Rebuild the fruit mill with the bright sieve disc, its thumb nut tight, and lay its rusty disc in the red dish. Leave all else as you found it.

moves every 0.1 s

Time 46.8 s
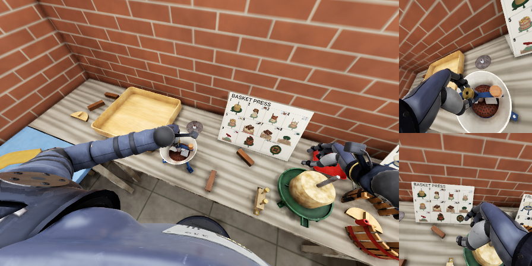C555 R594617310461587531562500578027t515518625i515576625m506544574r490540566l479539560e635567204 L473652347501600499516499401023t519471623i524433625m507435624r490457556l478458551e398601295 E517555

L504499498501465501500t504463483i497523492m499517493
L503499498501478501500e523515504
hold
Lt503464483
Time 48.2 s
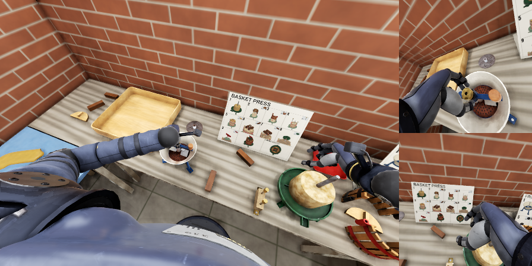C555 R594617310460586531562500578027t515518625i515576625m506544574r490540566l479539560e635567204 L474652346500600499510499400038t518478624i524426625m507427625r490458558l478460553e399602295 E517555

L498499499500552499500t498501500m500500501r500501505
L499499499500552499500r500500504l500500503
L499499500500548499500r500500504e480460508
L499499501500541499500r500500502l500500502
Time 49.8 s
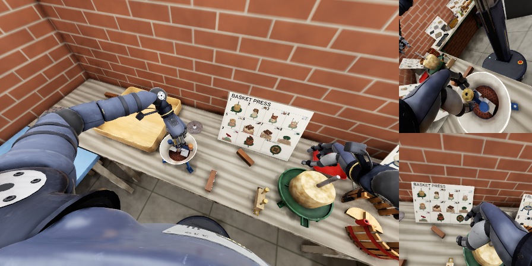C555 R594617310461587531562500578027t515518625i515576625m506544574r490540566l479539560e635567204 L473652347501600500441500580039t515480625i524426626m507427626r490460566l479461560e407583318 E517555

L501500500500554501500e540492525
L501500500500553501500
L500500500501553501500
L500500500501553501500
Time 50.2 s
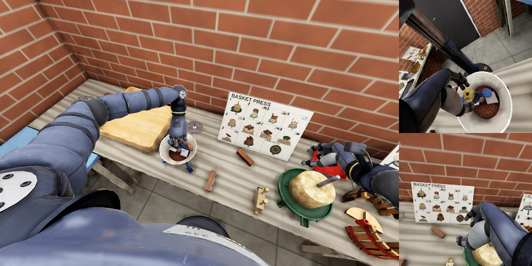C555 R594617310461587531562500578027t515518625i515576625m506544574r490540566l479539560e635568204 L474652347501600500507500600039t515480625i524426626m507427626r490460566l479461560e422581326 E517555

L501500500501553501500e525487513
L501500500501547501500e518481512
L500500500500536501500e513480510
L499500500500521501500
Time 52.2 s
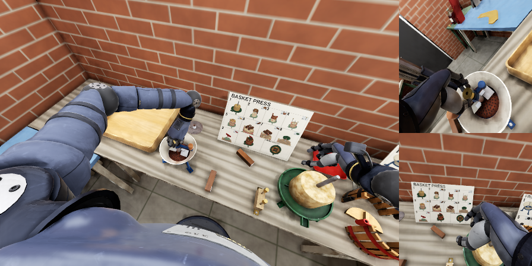C555 R594617310460586531562500578027t515518625i515576625m506544574r490540566l479539560e635567204 L474652347500600500556500583023t514471624i525433625m507434624r490459558l479460553e429574331 E517555

L498500500500448500500e476505491
L498500499500447500500r499499499l500499499
L498500499501447500500
L498500498501447499500e460500482
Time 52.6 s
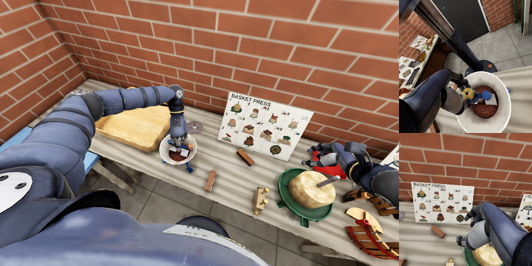C555 R594617310461586531562500578027t515518625i515576625m506544574r490540566l479539560e635567204 L474652347499600500481500598023t513471624i525433625m507434624r490458557l478459552e417577326 E517555

L498500498500446499500t509462481m499519492r500499499
L498500498500446499500
L499500498500447500500e459493474
L499500497500447500500
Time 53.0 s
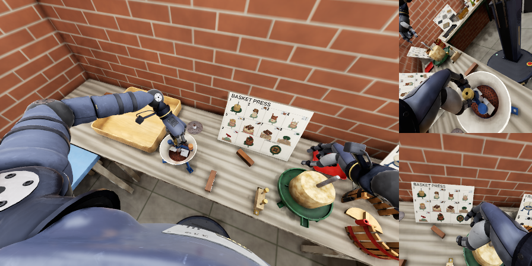C555 R594617310460586531562500578027t515518625i515576625m506544574r490540566l479539560e635568204 L473652347499600500416499554023t513471624i525433625m507434624r490457556l478459551e400575316 E517555

L499500497500452499500
L499501497501459499500
L499501497501464500500
L499501496500467500500
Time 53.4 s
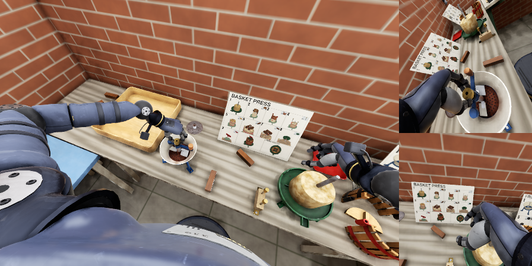C555 R594617310461586531562500578027t515518625i515576625m506544574r490540566l479539560e635568204 L473652347500600500400500492023t514471624i525433625m507434625r490457556l478459551e389571308 E517555

L500501496500469500500
L501501496500470500500e492507488
L501501496500471500500t509462482i496521492e494518484
L501501496499468500500e497528481
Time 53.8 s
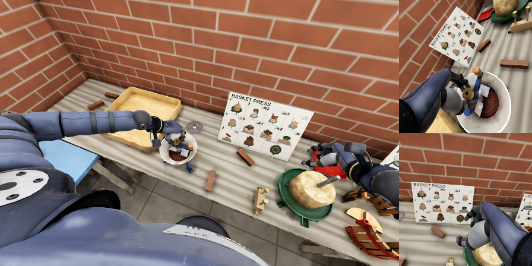C555 R594617310461587531562500578027t515518625i515576625m506544574r490540566l479539560e635567204 L473652347500600500414500449023t514470624i525433625m507433625r490457556l478459551e386574302 E517555

L502501496500463500500e501535480
L502500496500459501500e507538483
L502500497500453501500e516540490
L503500497501449500500
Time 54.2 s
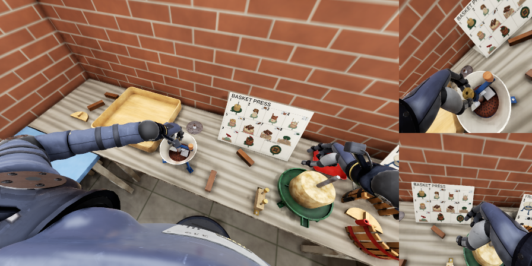C555 R594617310461587531562500578027t515518625i515576625m506544574r490540566l479539560e635567204 L473652347500600499460499408023t516471624i525433625m507434625r490457556l478459551e389589296 E517555

L503500497501447500500
L503500498500450500500
L504500498500460501500e538532504
L503500499500472501500e529520505
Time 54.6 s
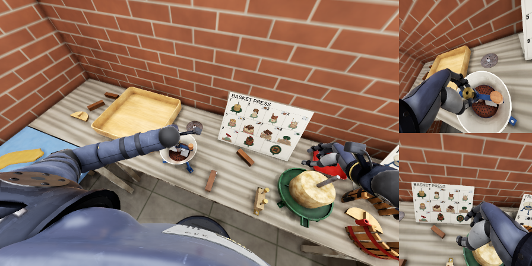C555 R594617310461587531562500578027t515518625i515576625m506544574r490540566l479539560e635567204 L473652346500600500530500405023t517471624i525432625m507434625r490457556l478459551e404605296 E517555

L503500499500486500500
L503500499500496500500
hold
hold
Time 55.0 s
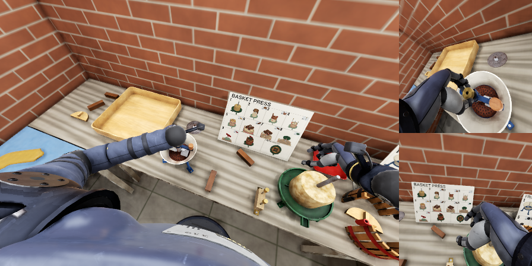C555 R594617310461587531562500578027t515518625i515576625m506544574r490540566l479539560e635567204 L473652346500600500542500409023t517471624i525432625m507434625r490457556l478459551e408608296 E517555

L503499499t503474490i497515495m499512495
Lt501494498i499504499m500503499
Lt500501500i500499500m500499500
L502499499500503500500t500502500i500498500m501498500
L502499500500516500500t500503500i500497500m500497500
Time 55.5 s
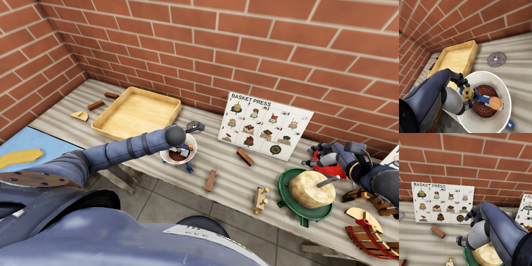C555 R594617310461587531562500578027t515518625i515576625m506544574r490540566l479539560e635567204 L473652346500600500541500409027t517473624i525429626m506432625r490457556l478459551e407608296 E517555

L501499500500531500500t500507500i500496500m500496500r500500501l500500501
L500499499500543500500t499507500i500496500m500494500r500500503
L499500499500550499500i499499500m500495500r500501503l501502505
L499499500500552499500m500499500r500502506l500501504e465455501
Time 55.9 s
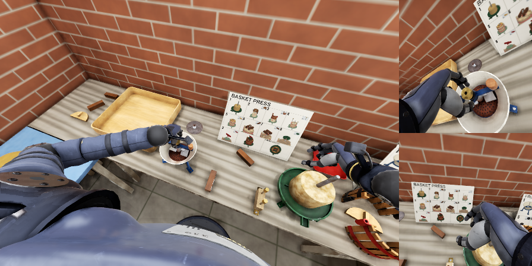C555 R594617310461586531562500578027t515518625i515576625m506544574r490540566l479539560e635567204 L474652346499600500473499404040t516480624i524426626m506425625r490458559l479460555e393595295 E517555

L499499500499551499500l500501502
L499499501499545499500t499500501m500502500r500500504l500500502
L499499502500538499500r500500502e491471509
L499499501500534499500r500500502
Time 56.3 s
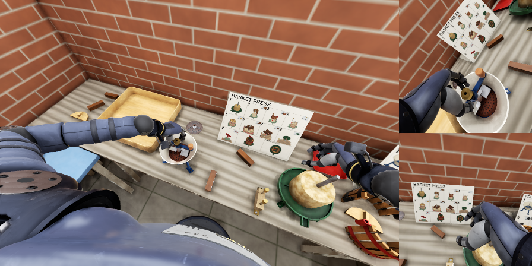C555 R594617310461586531562500578027t515518625i515576625m506544574r490540566l479539560e635567204 L473652346499600499420499440039t515480625i524426626m506427625r490459564l478460557e385580298 E517555

L499499502500533499500l500500502
L499499502500533499500r500500502
L500499502500532499500r500500501
L501500501500534500500l501501501
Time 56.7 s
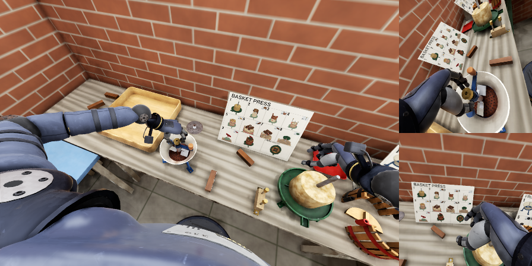C555 R594617310461587531562500578027t515518625i515576625m506544574r490540566l479539560e635567204 L473652347499600500401499484039t515480625i524426626m506427625r490459566l478460559e387576303 E517555

L501500500500539500500
L501499500500543499500
L501499501499547499500
L501500501499551500500
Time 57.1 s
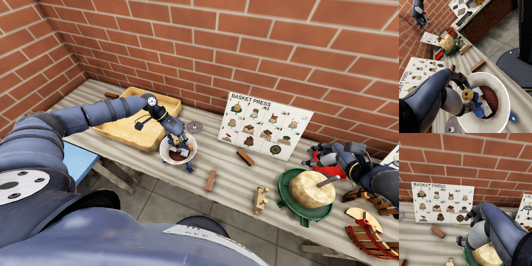C555 R594617310461587531562500578027t515518625i515576625m506544574r490540566l479539560e635567204 L473652347500600500413500549039t515480625i524426626m506427625r490460566l479461560e396580310 E517555

L501500501500553500500e540506529
L501500501500554501500
L501500501500554501500e542499525
L501500500500553501500e539495522
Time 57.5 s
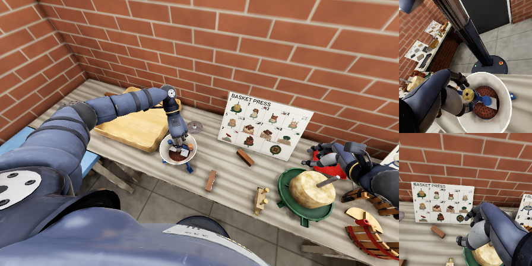C555 R594617310461587531562500578027t515518625i515576625m506544574r490540566l479539560e635568204 L474652347501600500475501597039t515480625i524426626m506427625r490460566l479461560e413582322 E517555

L500500500501553501500
L500500500501553501500
L500500500501553501500e526492512
L501500500501552501500e523484513
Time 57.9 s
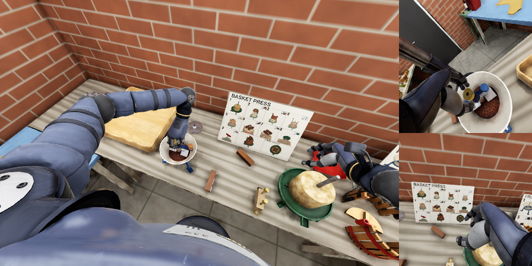C555 R594617310461587531562500578027t515518625i515576625m506544574r490540566l479539560e635568204 L474652347501600500552499585039t515480625i524426626m506427625r490460566l479461560e426579328 E517555

L501500500501543501500e516481511
L500500500500530501500e512482509
L499500500500516501500
hold
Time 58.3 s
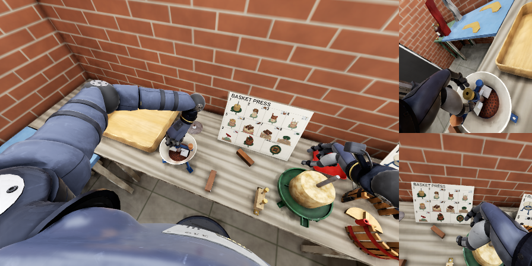C555 R594617310461586531562500578027t515518625i515576625m506544574r490540566l479539560e635567204 L474652347500600500581500559039t515480625i524426626m506427625r490460566l479461560e431572332 E517555

hold
hold
L500501499t500494500i500505500m500504500
L500503499t500488500i500512500m500512500
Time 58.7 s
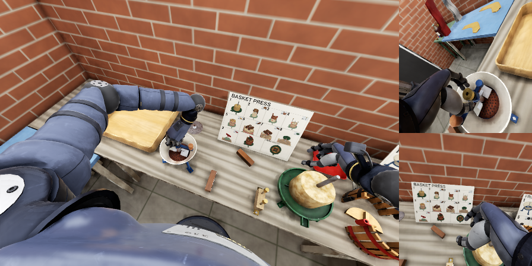C555 R594617310461586531562500578027t515518625i515576625m506544574r490540566l479539560e635567204 L474652347500600500580500560033t515476625i524429626m506429625r490460566l479461560e431572332 E517555

Lt500494499i500503500m500502500
Lt501482494i499508497m499507497r500500498l500500498
Lt503468487i498515495m499513494r500500497
Lt505460482i497520493m499518492r500500497l501500497
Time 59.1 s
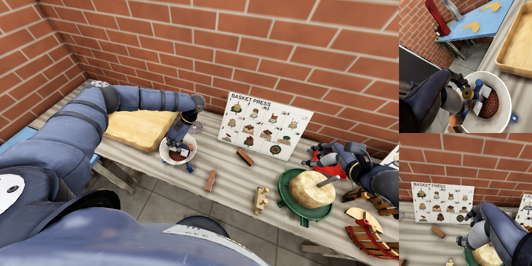C555 R594617310461586531562500578027t515518625i515576625m506544574r490540566l479539560e635567204 L474652347500600500580500560023t514471624i524432625m506434624r490460564l479461558e431573332 E517555

Lt506462482i497520493r500500497
L499500500500498500500t506462482i497522493m500517493r500500497l501499497
L499500500500485500500r500500497
L499500500500469500500r500500497l500500498
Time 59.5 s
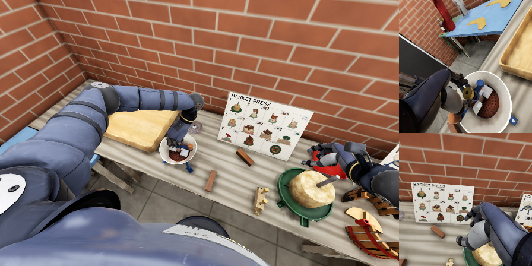C555 R594617310461586531562500578027t515518625i515576625m506544574r490540566l479539560e635567204 L474652347500600500570500571022t514471624i525433625m506435624r490460560l479460554e431574332 E517555

L498500501500457500500r500499497l500500498e486504495
L498500500500450500500
L497500500500447500500
L497500499500446500500t509461482i495521492r499499498l500499499e467503487
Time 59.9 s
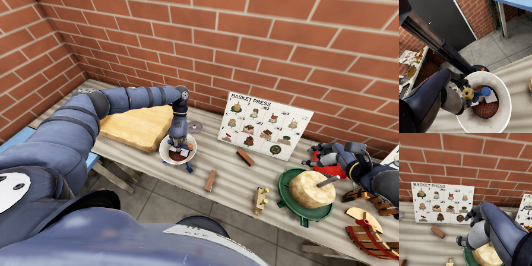C555 R594617310460586531562500578027t515518625i515576625m506544574r490540566l479539560e635567204 L474652347500600500503500600022t512471624i525434625m506435624r490459558l479460553e423576328 E517555

L497500499500446500500
L497500498500446499500
L497500498500446499500t510462482r500499499l500499499e456497477
L498500497500446500500
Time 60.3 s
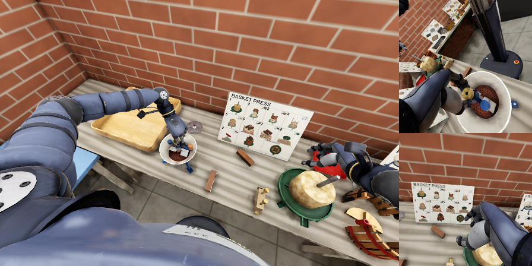C555 R594617310460586531562500578027t515518625i515576625m506544574r490540566l479539560e635567204 L473652347500600500430500571022t513471624i524433625m506435624r490458556l478459551e407576320 E517555

L498500497500446500500
L498500497500448500500t509461481
L498500496500455500500e472487479
L498500496500461499500
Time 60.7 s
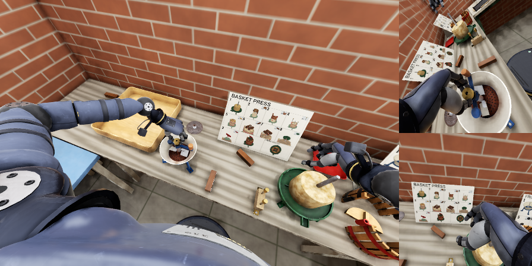C555 R594617310461587531562500578027t515518625i515576625m506544574r490540566l479539560e635568204 L473652347499600500400499507022t513471624i524433625m506435624r490457556l478458551e392572310 E517555

L499500496500465500500
L500500496500467500500
L500500495500469499500e490503487
L500500495500471499500e492514484
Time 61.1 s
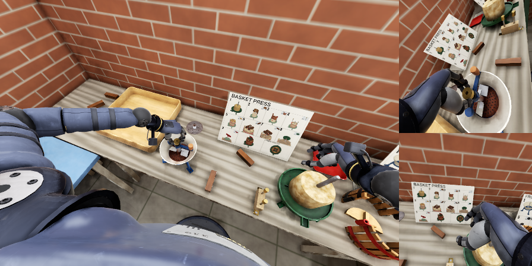C555 R594617310461587531562500578027t515518625i515576625m506544574r490540566l479539560e635568204 L473652347500600500408500460022t514470624i524432625m506435624r490457556l478458551e387570305 E517555

L501501495500469500500e495522483
L502501495500465500500e498530481
L502500496500462500500e503537480
L502500496500457500500
